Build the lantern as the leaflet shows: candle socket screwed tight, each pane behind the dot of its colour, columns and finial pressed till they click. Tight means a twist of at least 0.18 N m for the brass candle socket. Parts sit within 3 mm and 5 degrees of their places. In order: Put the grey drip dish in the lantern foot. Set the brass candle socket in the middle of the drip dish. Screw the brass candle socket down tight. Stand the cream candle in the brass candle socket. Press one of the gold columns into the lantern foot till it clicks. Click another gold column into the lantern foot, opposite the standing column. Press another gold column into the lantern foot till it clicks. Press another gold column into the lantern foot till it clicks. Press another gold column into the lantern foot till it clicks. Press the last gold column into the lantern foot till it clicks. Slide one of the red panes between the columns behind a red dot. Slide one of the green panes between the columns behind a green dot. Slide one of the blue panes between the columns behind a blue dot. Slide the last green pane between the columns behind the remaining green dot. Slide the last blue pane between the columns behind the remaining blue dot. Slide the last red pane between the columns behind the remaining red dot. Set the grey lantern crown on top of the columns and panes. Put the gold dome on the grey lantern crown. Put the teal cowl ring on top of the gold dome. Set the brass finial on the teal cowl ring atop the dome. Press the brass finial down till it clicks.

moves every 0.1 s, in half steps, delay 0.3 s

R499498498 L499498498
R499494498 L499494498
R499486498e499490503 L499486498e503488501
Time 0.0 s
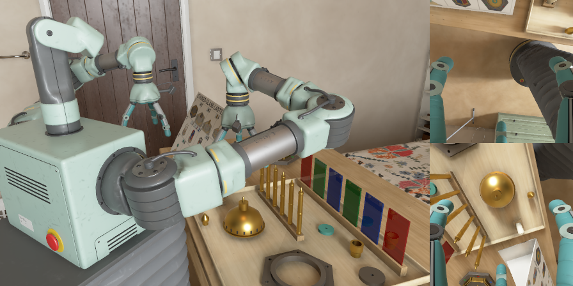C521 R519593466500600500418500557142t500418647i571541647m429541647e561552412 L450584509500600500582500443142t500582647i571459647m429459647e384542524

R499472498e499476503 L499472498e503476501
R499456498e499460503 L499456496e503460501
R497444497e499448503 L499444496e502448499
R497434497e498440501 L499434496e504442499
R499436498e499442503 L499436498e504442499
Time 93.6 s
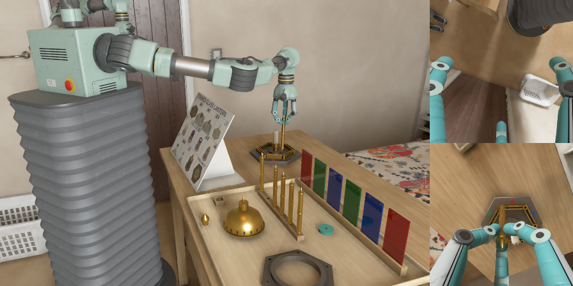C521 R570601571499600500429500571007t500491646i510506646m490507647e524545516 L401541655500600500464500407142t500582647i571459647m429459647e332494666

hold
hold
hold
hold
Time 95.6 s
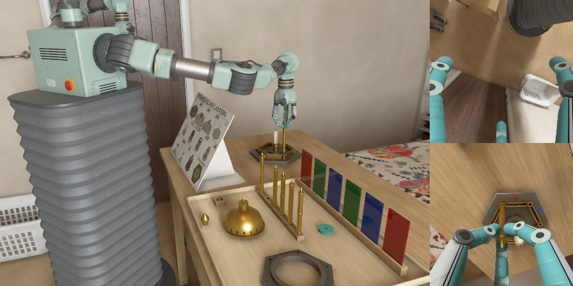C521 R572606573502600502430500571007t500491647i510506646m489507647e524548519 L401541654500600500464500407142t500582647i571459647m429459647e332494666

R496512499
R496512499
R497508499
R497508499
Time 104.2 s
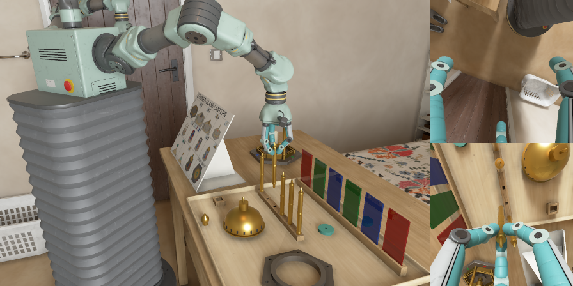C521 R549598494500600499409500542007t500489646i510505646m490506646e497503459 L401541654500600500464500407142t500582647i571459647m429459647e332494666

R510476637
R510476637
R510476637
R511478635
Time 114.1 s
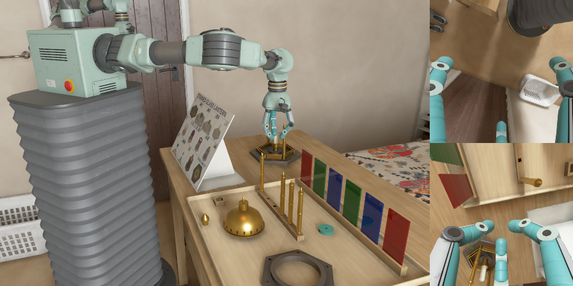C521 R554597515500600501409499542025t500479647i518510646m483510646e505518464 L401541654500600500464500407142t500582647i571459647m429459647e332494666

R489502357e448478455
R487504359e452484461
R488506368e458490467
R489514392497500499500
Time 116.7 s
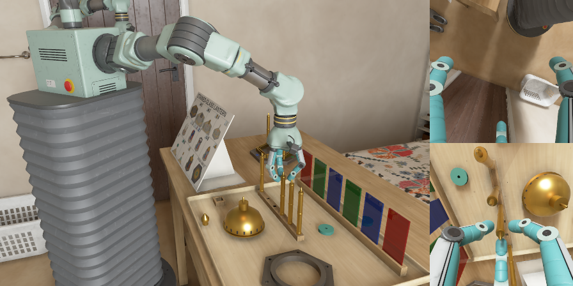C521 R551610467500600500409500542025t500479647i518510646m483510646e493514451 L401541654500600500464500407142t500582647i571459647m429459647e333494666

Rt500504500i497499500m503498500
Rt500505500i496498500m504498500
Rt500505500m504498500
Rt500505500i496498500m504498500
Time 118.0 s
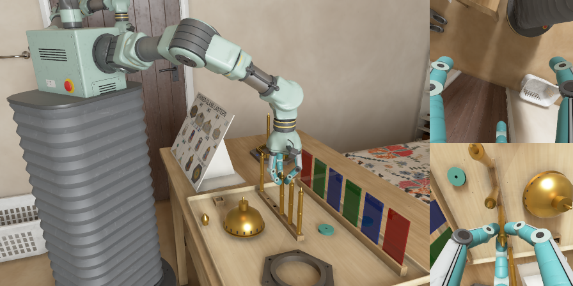C521 R551612467500600500410500543008t500489646i511506646m489506646e493515452 L401541654500600500464500407142t500582647i571459647m429459647e333494666

hold
hold
R497478499
R499460503
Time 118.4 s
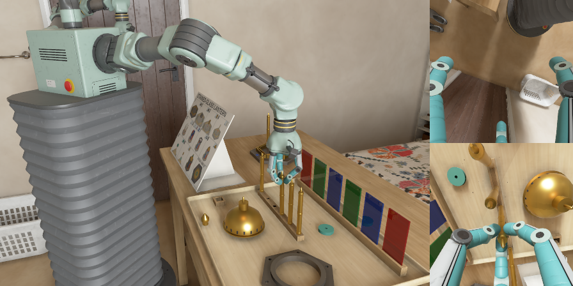C521 R551612467500600500410500543007t500490646i511506646m490506646e493515452 L401541654500600500464500407142t500582647i571459647m429459647e333494666

R497436518
R494428542e491478497
R494440575
R493464605
R493486626
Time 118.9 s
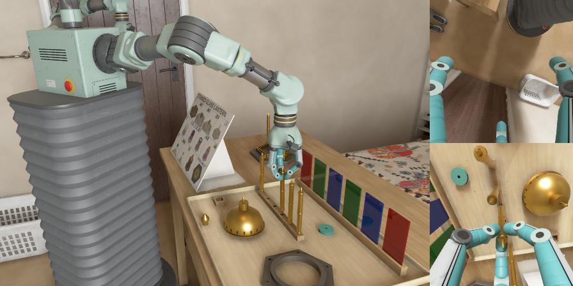C521 R551607468500600500410500543007t500490646i511506646m490506646e492513451 L401541654500600500464500407142t500582647i571459647m429459647e333494666

R494494634
R493496636
R492496635i475487483
R489496633
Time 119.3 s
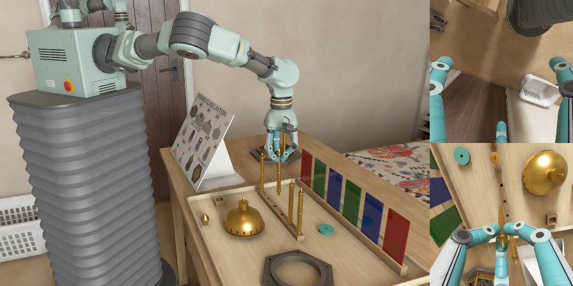C521 R550600483500600500410500543007t500490646i511506646m490506646e494511453 L401541654500600500464500407142t500582647i571459647m429459647e333494666

R491496633
R492498635
R492498635
R492498635
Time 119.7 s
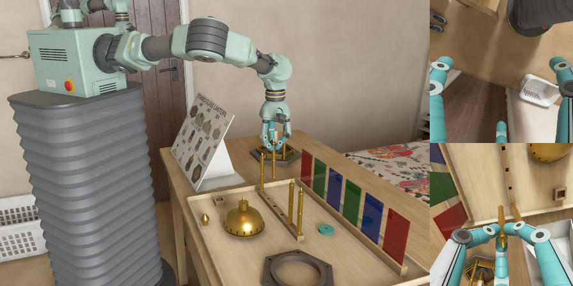C521 R549600508500600500410500543007t500490646i511506646m490506646e504516462 L401541654500600500464500407142t500582647i571459647m429459647e333494666

R492496635
R492496635
R494496634e548562600
R492496635e545554610
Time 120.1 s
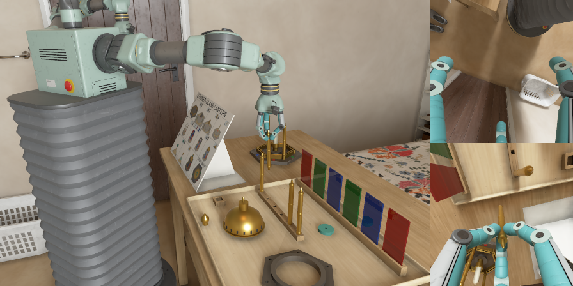C521 R549600531500600500410500543007t500490646i511506646m490506646e513526474 L401541654500600500464500407142t500582647i571459647m429459647e333494666

R492496635e541544617
R492496635e534542621
R492496635e527538626
R492496635e521528628
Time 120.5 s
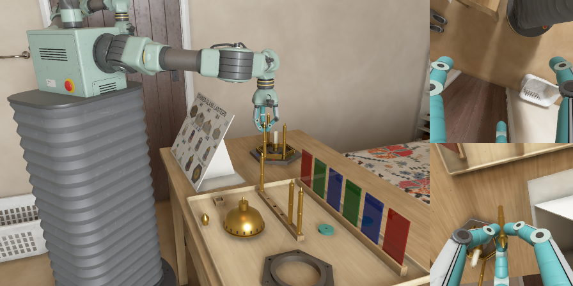C521 R548600553500600500410500543007t500490646i511506646m490506646e521535491 L401541654500600500464500407142t500582647i571459647m429459647e332494666

R491498633t500518489i475488482m524485481e514524632
R493500630
R492500622
R493510592
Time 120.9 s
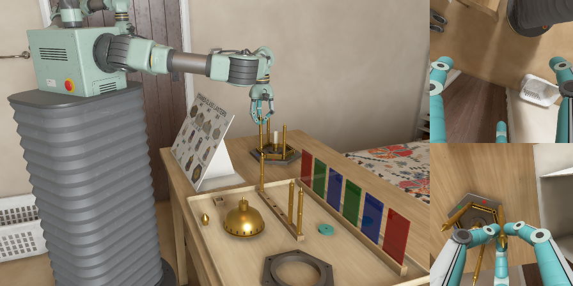C521 R547600576499600500410500543007t500490646i510506646m490506646e525540511 L401541654500600500464500407142t500582647i571459647m429459647e332494666

R495520556
R495520525
hold
hold
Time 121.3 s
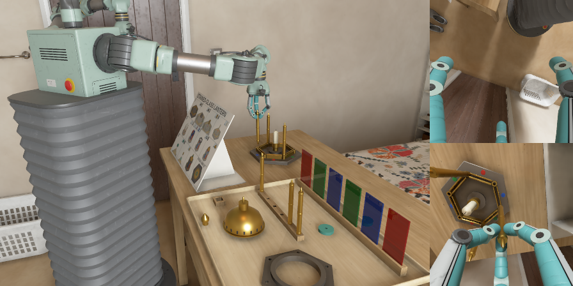C521 R546601594499600500410500543007t500490646i510506646m490506646e525542526 L401541655500600500464500407142t500582647i571459647m429459647e332494666

hold
hold
R497496499
R499498498
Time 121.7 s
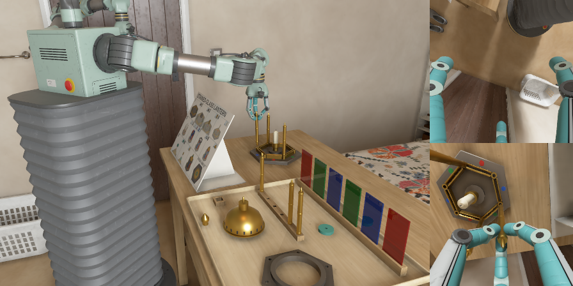C521 R546604597500600500410500543007t500490646i510506646m490506646e524544529 L401541654500600500464500407142t500582647i571459647m429459647e332494666

R503502495501498504500
R505508494
R505510494502498506500m525486481
R501508497
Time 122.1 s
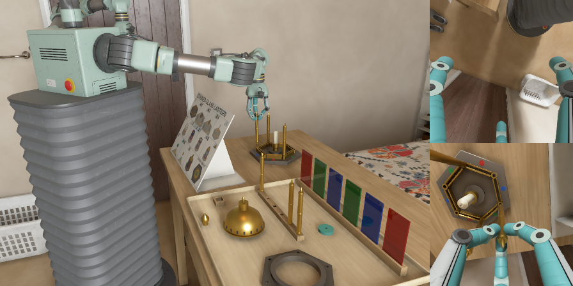C521 R546604597500600500410500543007t500490646i510506646m490506646e524544529 L401541654500600500464500407142t500582647i571459647m429459647e332494666

hold
hold
hold
R496500499502502499500
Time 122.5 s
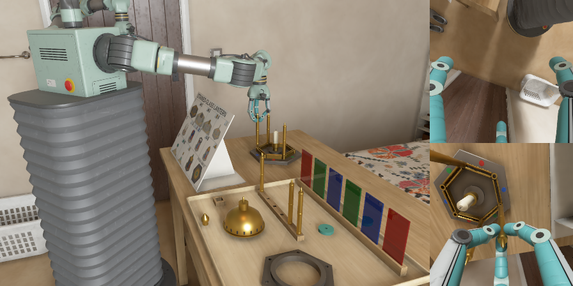C521 R547606596497600501409497542007t500490646i510506646m490506646e524545529 L401541654500600500464500407142t500582647i571459647m429459647e332494666

R496504499
R497510499
R497512499
R497514499
R497514499
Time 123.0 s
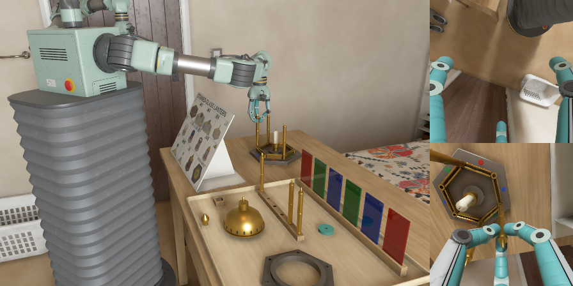C521 R547606596497600501410497543007t500490646i510506646m490506646e524545529 L401541654500600500464500407142t500582647i571459647m429459647e332494666

R497512499
R497510499
hold
hold
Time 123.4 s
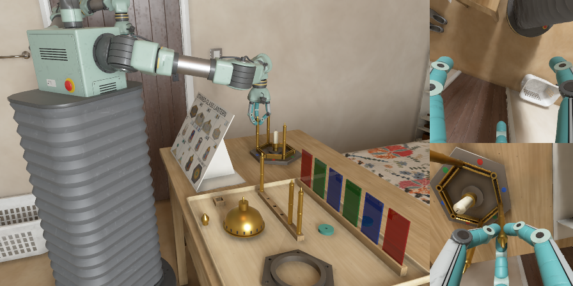C521 R547609596497600502410497543007t500490646i510506646m490506646e524547529 L401541654500600500464500407142t500582647i571459647m429459647e332494666

R497502499
R497498499
R497496499
R497494499
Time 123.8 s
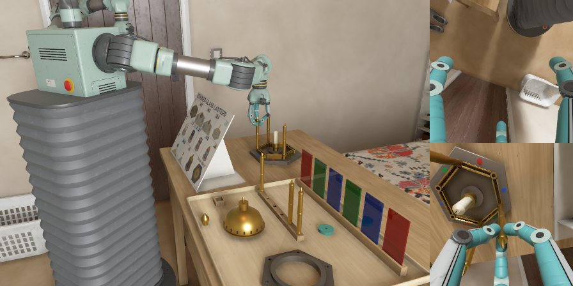C521 R547610596497600502410497543007t500490646i510506645m490506646e524547529 L401541654500600500464500407142t500582647i571459647m429459647e333494666

hold
hold
hold
hold
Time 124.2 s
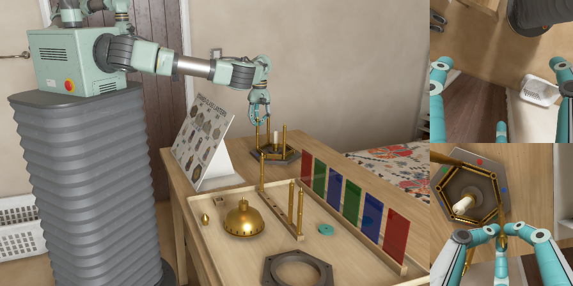C521 R547610596497600502410496543007t500490646i510506645m490506646e524547529 L401541655500600500464500407142t500582647i571459647m429459647e333494666

R497494499
R497492499
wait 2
R497494499t500509495i487493492m514493492
Rt500499500i499500500m501500500
Rt500499500i501501500m499501500
R497496499t500498500i502501500m498501500
Rt500497499i502501499m497501499
Rt500493500i505503500m495503500
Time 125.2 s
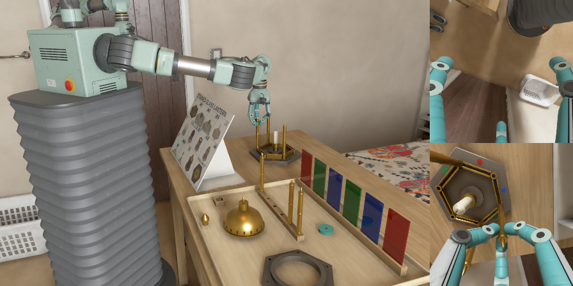C521 R547609596497600502410496543010t500489646i512507646m489507647e524547529 L401541654500600500464500407142t500582647i571459647m429459647e332494666

Ri505503500
Rt500495501i503502501
hold
Rm499500500
